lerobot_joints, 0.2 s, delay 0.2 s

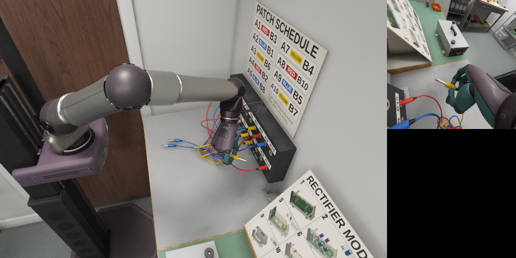R joints 37 58 54 79 111 -90 -14, 585 -155 194, 26 -5 -96, -69 -71 -15, 1, tips 17 36 105, 19 58 107, 7 45 62, -10 42 56, -22 42 51. Torso joints 805. Base. Camera 346 -642 836, 15 71 -69, 98 -22 -1
{"j1.pos": 36.8, "j2.pos": 58.2, "j3.pos": 54.0, "j4.pos": 78.9, "j5.pos": 111.2, "j6.pos": -90.1, "j7.pos": -13.7, "grip.pos": 1, "thumb_x.pos": 17.0, "thumb_y.pos": 36.0, "thumb_z.pos": 105.4, "index_x.pos": 18.6, "index_y.pos": 58.3, "index_z.pos": 107.3, "middle_x.pos": 6.8, "middle_y.pos": 45.2, "middle_z.pos": 62.5, "ring_x.pos": -10.0, "ring_y.pos": 42.0, "ring_z.pos": 56.2, "little_x.pos": -21.8, "little_y.pos": 41.9, "little_z.pos": 51.2, "t1.pos": 805.0, "forward.pos": 0.0, "left.pos": 0.0, "turn_left.pos": 0.0}

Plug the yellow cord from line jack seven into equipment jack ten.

{"j1.pos": 43.0, "j2.pos": 53.7, "j3.pos": 56.9, "j4.pos": 87.0, "j5.pos": 99.2, "j6.pos": -74.9, "j7.pos": -34.0, "grip.pos": 0, "thumb_x.pos": 18.9, "thumb_y.pos": 50.0, "thumb_z.pos": 97.9, "index_x.pos": 21.5, "index_y.pos": 44.1, "index_z.pos": 98.5, "middle_x.pos": 6.8, "middle_y.pos": 45.2, "middle_z.pos": 62.4, "ring_x.pos": -10.4, "ring_y.pos": 41.5, "ring_z.pos": 56.7, "little_x.pos": -21.2, "little_y.pos": 41.0, "little_z.pos": 51.8, "t1.pos": 805.0, "forward.pos": 0.0, "left.pos": 0.0, "turn_left.pos": 0.0}
